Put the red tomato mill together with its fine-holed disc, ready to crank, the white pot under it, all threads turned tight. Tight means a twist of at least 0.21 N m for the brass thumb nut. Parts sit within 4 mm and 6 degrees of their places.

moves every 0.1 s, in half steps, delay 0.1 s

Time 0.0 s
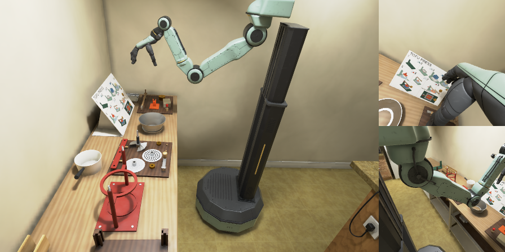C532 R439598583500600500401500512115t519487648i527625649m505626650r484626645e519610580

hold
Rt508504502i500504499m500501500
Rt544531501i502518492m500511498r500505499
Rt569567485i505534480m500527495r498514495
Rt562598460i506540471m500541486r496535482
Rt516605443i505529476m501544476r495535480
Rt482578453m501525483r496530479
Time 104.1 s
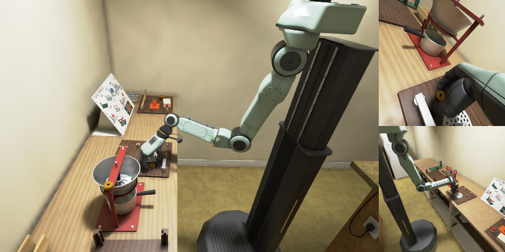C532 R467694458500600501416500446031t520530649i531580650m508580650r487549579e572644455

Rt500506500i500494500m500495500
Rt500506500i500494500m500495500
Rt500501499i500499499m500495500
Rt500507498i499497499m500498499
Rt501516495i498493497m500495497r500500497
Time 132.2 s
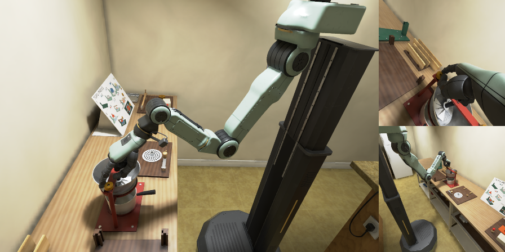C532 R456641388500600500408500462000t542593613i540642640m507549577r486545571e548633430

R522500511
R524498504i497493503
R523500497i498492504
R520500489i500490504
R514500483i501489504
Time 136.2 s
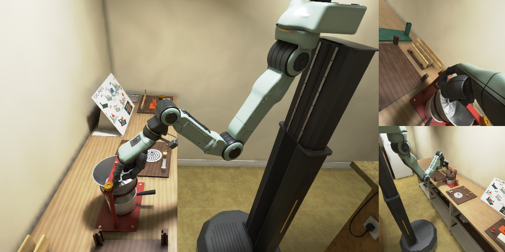C532 R463641386500600500407500462000t542593613i535622648m507549577r486545571e551635429

R479502484i502510497
R473504486
R468506493i503517495
R466508502i502521494
R467504514i500521494
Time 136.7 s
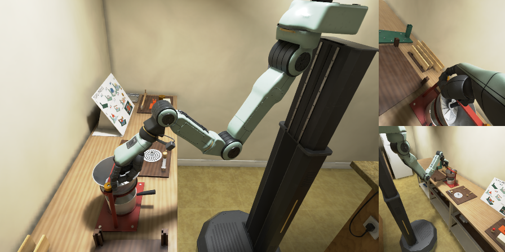C532 R459641382500600500408500460000t542593613i540619649m507549577r486545571e548633428

R473502524i496519493
R486500530i494512495
R500500526i495505497
R511498517i498495502
R513500510i500490504
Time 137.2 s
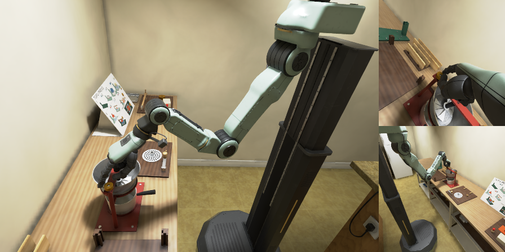C532 R455641388500600500408500462000t542593613i537643640m507549577r486545571e548633430

R508500506i501495503
Ri501494503
Ri501493503
R503500500i501489504
hold
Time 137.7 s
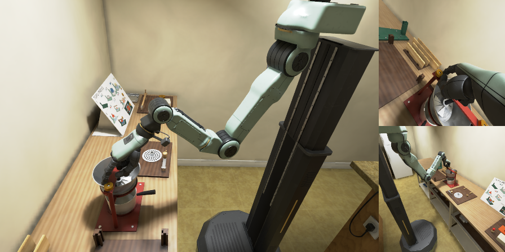C532 R456641389500600500407500463000t542593613i536638642m507549577r486545571e548634431

Ri502490504
Ri502490504
Ri502489504
hold
hold
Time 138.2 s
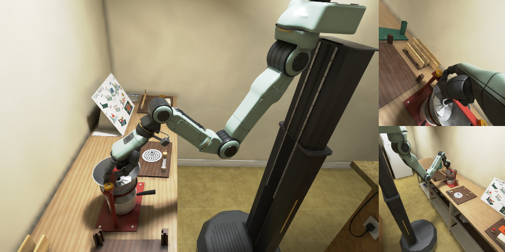C532 R456641390500600500407500463000t542593613i536631646m507549577r486545571e548634431

Ri503494502
Ri504496501
R505502496i504497501
R514502499i504498500
R521500501i504499500
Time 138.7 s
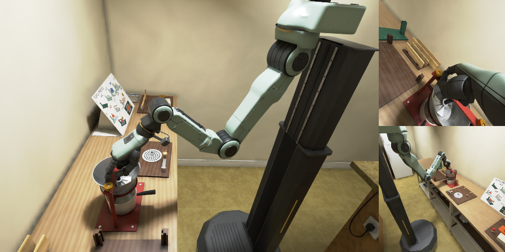C532 R457641390500600500407500463000t542593613i536628646m507549577r486545571e549634431

R526500497i504499500
R524500491i505500500
R520498484i505500500
R515500480i505502499
R507500476
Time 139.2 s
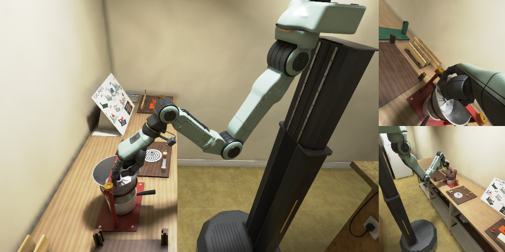C532 R462641389500600500407500463000t542593613i538626647m507549577r486545571e552635431

R498500478i503505498
R491500479i502506498
R485500481i502509497
hold
Ri501511497
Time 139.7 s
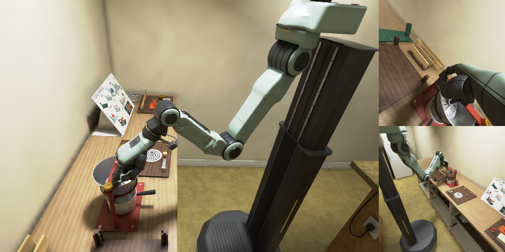C532 R462641384500600500408500461000t542593613i541623648m507549577r486545571e551634429

R493500501i500511497
Ri499512496
Ri497510496
Ri496510496
Ri496510496
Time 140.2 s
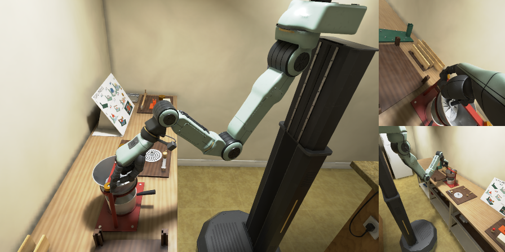C532 R462641384501600500408501461000t542593613i542629646m507549577r486545571e550634429

Ri495511496
Ri495510496
Ri494510495
Ri493510495
R490496503i492509496
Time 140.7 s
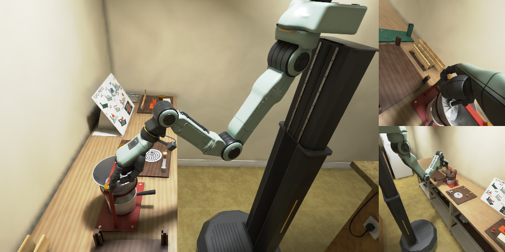C532 R462641383501600500408501460000t542593613i541632645m507549577r486545571e550634429

R481496502i492508497
R472498497i491508497
R467498485
R471494477i491506497
R483476483i497499500
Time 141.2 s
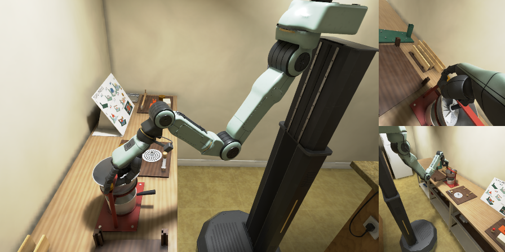C532 R457641380501600500408501460000t542593613i532639642m507549577r486545571e547632426

R496456493i504494503
R503452497i506493503
R503462497
R500480500
hold
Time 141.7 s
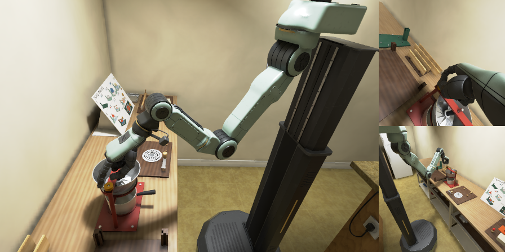C532 R456631379500600500408500462000t542593613i536632645m507549577r486545571e542628423

hold
hold
Rt500500501
Rt499491511i499499501m500498506
R498500501t495467529i497497503m499503533r500501502
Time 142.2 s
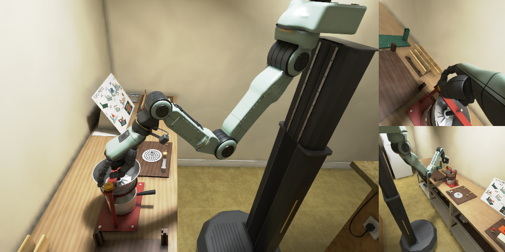C532 R456631379500600500408500462000t542592614i537632645m507549577r486545571e542628423

Rt488424537i495494504m500527561r500502505
Rt484411525i495491504m501562563r500501505
Rt484431509i497495502m502573540r500501506
Rt488459496m501553513r500502505
Rt493482496m500526501
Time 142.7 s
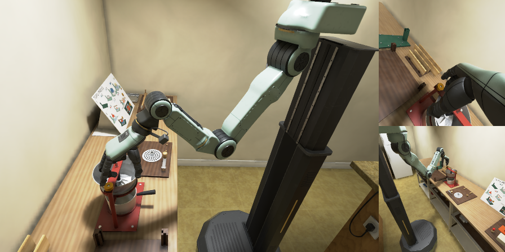C532 R456631379500600500408500462099t524499651i531625649m508610650r486546577e542628424

hold
hold
R499496498500492500500t499503501i500496501m500498500
R496492498500484500500t500507501i500492501m500494500
R492488499500476500500t500510501i500489501m500490500
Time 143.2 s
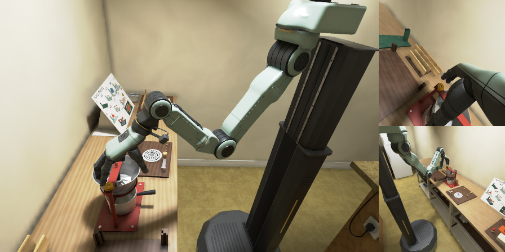C532 R456631379500600500409500458115t519488648i531623650m508624650r486548580e541628424

R492486499500470500500t500511501i500489500m500489500
R490484498500468500500i500490500m500489500
R489482496498466501500t500506500i500490500m500489500
R487484497500464500500t500503499i500490500m500489500
R487486497499464498500t500502498i500490500m500489500
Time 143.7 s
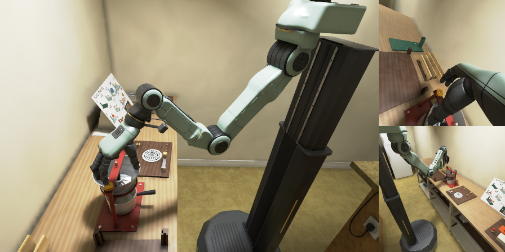C532 R453627378499600500426500433085t520503650i531606650m508607650r486548580e534623426

R486488499499466498500t500505499i500490500m500489500
R485490497500466500500t500508500i500490500m500489500
R485492497500466500500t500510500i500496500m500495500
R485496497498466501500t500511500i500496500m500495500
R483500495498466501500t500510500
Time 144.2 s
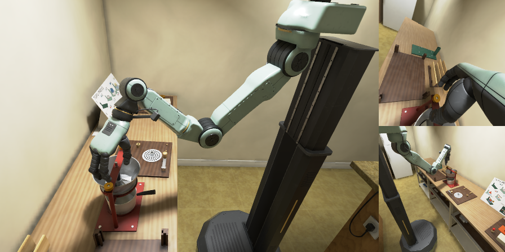C532 R449624377500600500453500412062t520512649i531593650m508593650r486548580e525616427

R483502495500466500500t500501500i500497500
R483506495500466500500t500507499i499494499m500495499r500500498
R485510497499466498500t500501500i500500499m501500500r501500500
R487522497499472498500t500502500i500500499m501500500r500500501
R487532497500480500500t500501500i500503500m500503500r500500501
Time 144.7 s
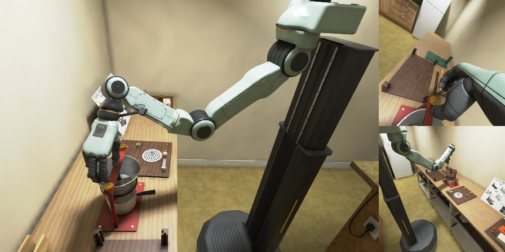C532 R445626376500600500484500401050t520520649i530588650m508589650r487548579e517607427

R493536498501490502500
R497534500m500501500
R500522500498500501500
R501506502
hold
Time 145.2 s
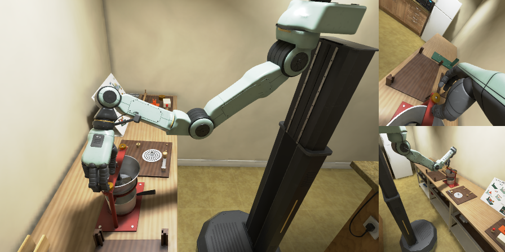C532 R443634375500600500491500400051t520521649i530590650m508591650r487548580e518608428

hold
R500514500t500502500i500499500m500498500
R499530498502500499500t500505500i500496500m500495500
R500532500m500495500
R500526500t500504500i500496500m500495500
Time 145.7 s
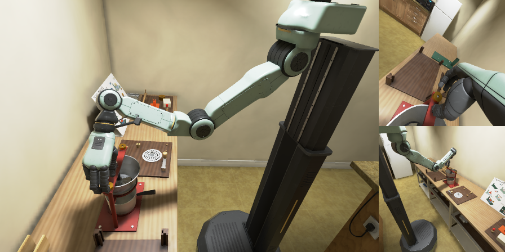C532 R443638375500600500491500400045t520524649i530588650m508588650r487548580e519609428

R500516500t500504500i500496500m500495500
Ri500496500m500495500
Rt499504500i500496500m500495500
Rt500504500i500496500m500495500
Rt500504500i500496500m500495500
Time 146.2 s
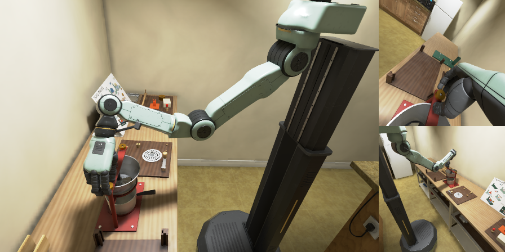C532 R443640375500600500491500400034t520528649i530582650m508581650r487548580e519610428

Rt500505500i500496500m500495500
Rt500505500i500496500m500499500
Rt500505500i500496500
Rt500505500i500499500
Rt500505500i500501500
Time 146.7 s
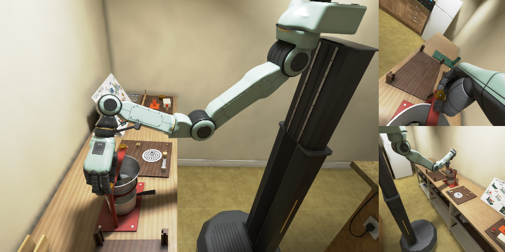C532 R443640375500600500491500400025t520534649i530578650m508578650r487548580e519610428

Rt500506500
Rt501511497i499493499m499494498r500500499
Rt502521492i499487496m499488495r500500496
Rt503530488i498482494m499483493
Rr500500496
Rr500500497
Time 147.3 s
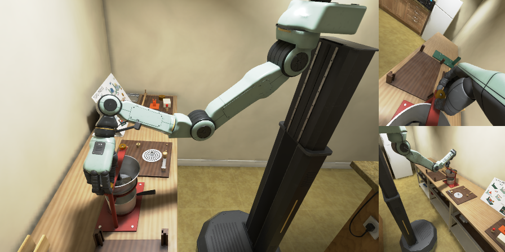C532 R443640375500600500491500400020t520537648i531576649m508576649r487548576e519610428

R500500500500504500500r500500497
R500500500500522500500r500500497
R500500500500540500500i498485495r500501497
R498500501498548501500
R498500501498548501500r500501497
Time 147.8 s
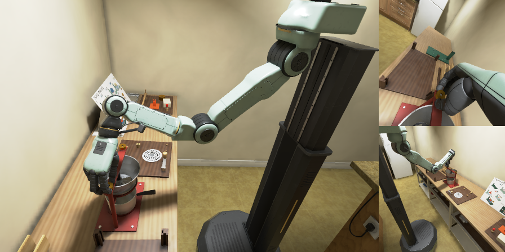C532 R444641375501600500467500406019t516538648i532574649m508577650r487549571e525616428

R498500501500548500500
R496500501500550500500t509529490r500501497
R496500501501550502500
R496498501501546502500t512528490m499484494r500502499
R494498502500530500500
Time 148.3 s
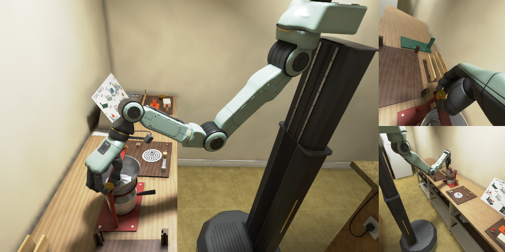C532 R444641375501600500429500430017t513539648i532573649m508577650r487551568e533623426

Rt514528489i496488496
hold
R495500504501502502500t515529489i496488496
hold
hold
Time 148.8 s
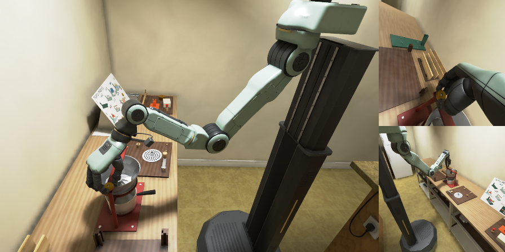C532 R444641375500600500426500433017t515539648i532574649m507576650r487552568e534623426

R493500504502526499500
R493500504500546500500
R495500504501534502500t514529489i496486495m500485493
hold
hold
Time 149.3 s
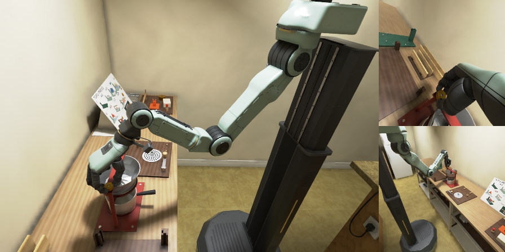C532 R444641375500600500413500450017t516539648i531573649m507576650r487552568e537625424

Rt515530488m500484493
hold
hold
R492498506t508515496i498493498m500492497
Rt499500500i500499500m500499500
R494498505t498500500i500500499m500501500
